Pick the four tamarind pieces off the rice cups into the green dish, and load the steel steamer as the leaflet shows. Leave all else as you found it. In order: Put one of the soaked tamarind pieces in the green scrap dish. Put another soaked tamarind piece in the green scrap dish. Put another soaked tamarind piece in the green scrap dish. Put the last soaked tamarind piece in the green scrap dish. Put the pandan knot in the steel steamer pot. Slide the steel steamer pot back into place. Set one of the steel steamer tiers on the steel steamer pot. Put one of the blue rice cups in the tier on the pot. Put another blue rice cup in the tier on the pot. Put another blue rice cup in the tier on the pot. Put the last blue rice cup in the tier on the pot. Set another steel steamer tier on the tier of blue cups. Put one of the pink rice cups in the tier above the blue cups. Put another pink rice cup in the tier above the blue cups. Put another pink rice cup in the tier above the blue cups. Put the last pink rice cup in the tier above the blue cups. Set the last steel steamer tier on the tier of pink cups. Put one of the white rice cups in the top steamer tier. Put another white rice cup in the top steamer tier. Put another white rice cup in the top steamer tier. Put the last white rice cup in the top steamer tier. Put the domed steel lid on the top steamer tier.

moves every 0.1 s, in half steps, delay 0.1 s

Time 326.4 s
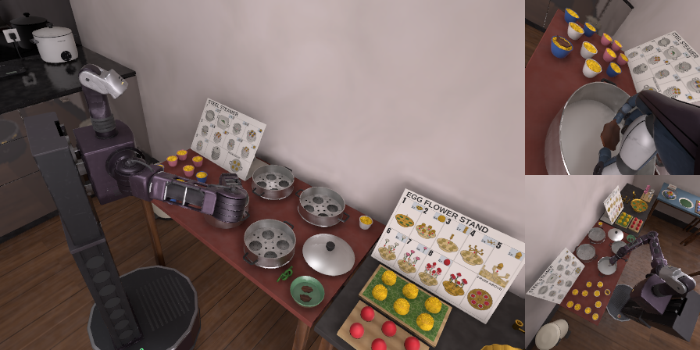C538 R469732504500600500471500596024t513512591i514561592m505537558r492534552l482534547e484661420

R570502428498538498500
R567502429498538500500
R568504427500538500500
R568504427500538500500
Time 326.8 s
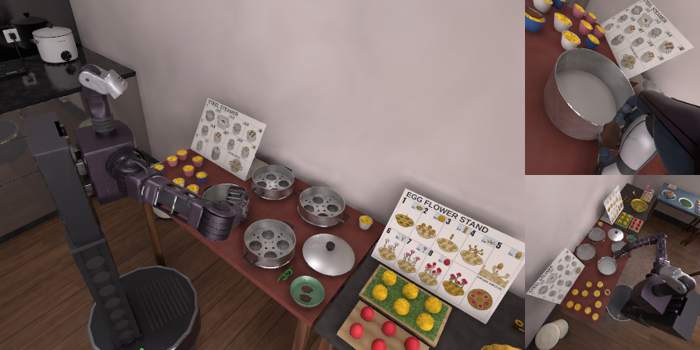C538 R486732487500600500502500600024t513512591i514561592m505537558r492534552l482534547e476660405

R570504428498538498500
R570504428498538498500
R568506427500538500500
R570506428500538500500
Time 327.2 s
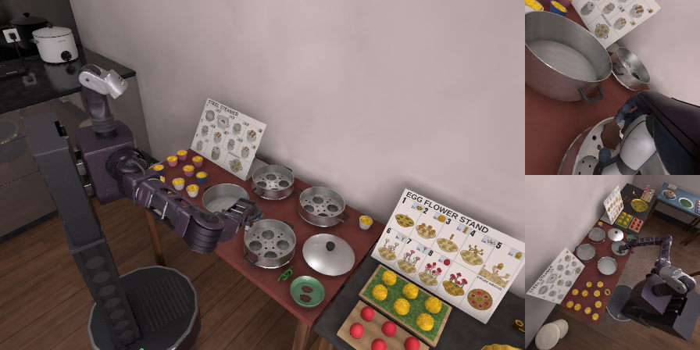C538 R501733472500600500530500595024t513512591i514561592m505537558r492534552l482534547e470660396

R570506428500538498500
R570506428498538498500
R568506427498538500500
R567506429500538500500
